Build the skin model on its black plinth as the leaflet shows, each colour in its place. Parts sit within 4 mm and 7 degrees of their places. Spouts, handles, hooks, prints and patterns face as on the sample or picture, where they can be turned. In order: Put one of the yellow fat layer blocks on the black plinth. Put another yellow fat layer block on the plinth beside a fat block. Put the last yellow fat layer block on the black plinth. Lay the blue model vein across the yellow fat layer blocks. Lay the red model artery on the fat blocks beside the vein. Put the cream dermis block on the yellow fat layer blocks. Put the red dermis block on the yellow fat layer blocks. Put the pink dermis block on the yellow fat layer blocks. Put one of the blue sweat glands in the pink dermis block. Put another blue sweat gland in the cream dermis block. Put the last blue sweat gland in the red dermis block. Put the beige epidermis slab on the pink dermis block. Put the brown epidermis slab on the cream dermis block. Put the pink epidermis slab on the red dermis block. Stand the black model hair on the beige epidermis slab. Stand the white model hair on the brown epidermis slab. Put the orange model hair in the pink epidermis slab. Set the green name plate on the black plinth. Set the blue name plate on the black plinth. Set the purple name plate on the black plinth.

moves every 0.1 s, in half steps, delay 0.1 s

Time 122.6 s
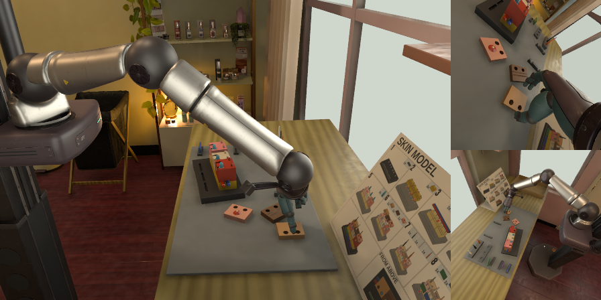C525 R537639437517599501498499600063t515508624i524586625m506586626r490540566l478539559e464534422

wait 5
R499498502
hold
hold
hold
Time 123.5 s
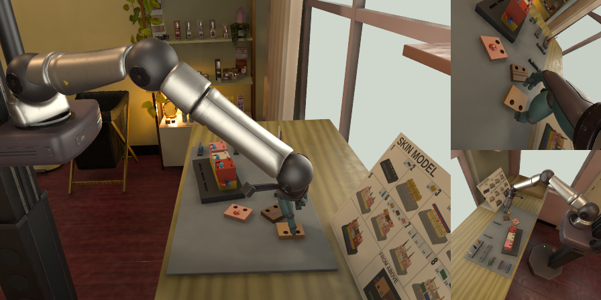C525 R538639438517598501498499600063t515508624i524586625m506586626r490540566l478539559e465534422

R496506501498500501500
R496514501498498499500
R496526501
R496532501t500506500i500494500m500495500
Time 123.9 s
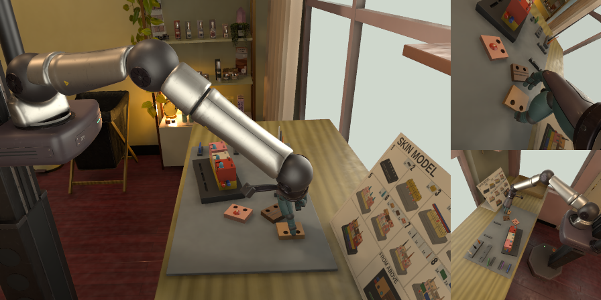C525 R537641438517598501497500600063t515508624i524586625m506586626r490540566l478539559e465535423

R498530501
R498524501t500506500m500495500
Rt500505500i500495500m500495500
R498506501i500495500m500495500
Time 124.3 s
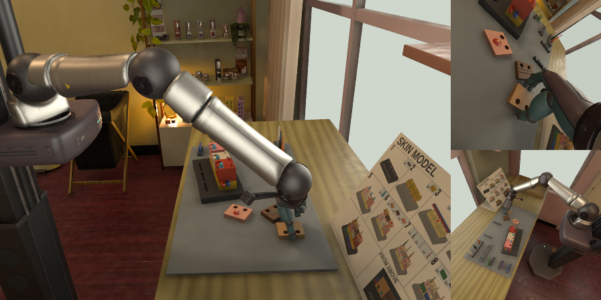C525 R537645438518598500497500600052t515513624i524580625m506580626r490540566l478539559e465539423

Rt500499500i499500500m500494500
Rt500510499i499496500m500495499r500500499
Rt501523496i499491499m500491497r500500497l501500498
R498500501t502533493i499485498m500488496
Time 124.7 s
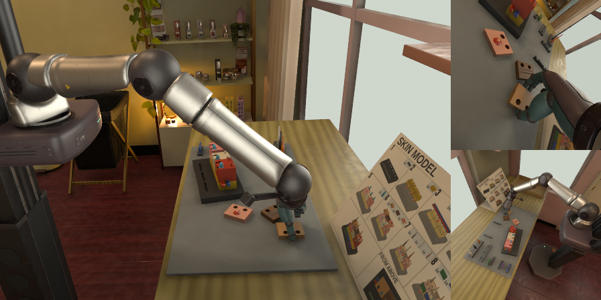C525 R537645438518598501497500600049t515515624i523579625m506578626r490540565l479539559e465539423

R498496501t502530493m500486496r500500497l501500497
R498490501t502530492i499483497m500484495r500500497
R494478508498504501500r500500497l500500498
R488464518498508501500r500500497l500500498
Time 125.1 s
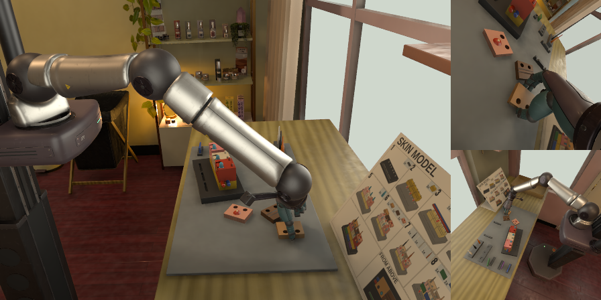C525 R537645438518598501497500600048t515516624i524578625m506578625r490540562l479540556e465538423

R479448539500518500500
R466438561500526500500m499484496r500501497l500501498e480394511
R455424580500536500500e472374518
R446416595500542500500r500501498l500501498e463366526
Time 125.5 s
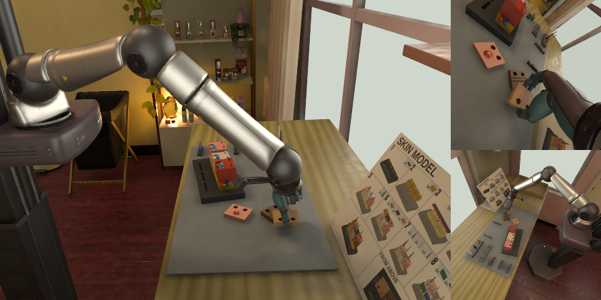C525 R534637444518598498507500600047t515516624i524578625m506578625r490540559l479540553e464528423

R442410602500546500500e456368528
R438410603500546500500t503530493r499501498l500501498e451376534
R438416603500546500500
R438424603501546502500
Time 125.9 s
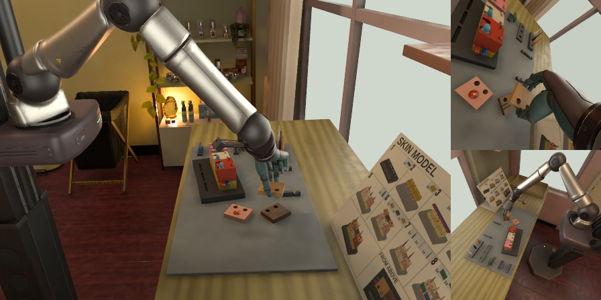C525 R525622462517598494534500594048t515516624i524578625m506578625r490541556l478542551e455502428

R438440603502548501500r500502499
R440456604502548499500
R440476603500548500500
R439488601500546500500
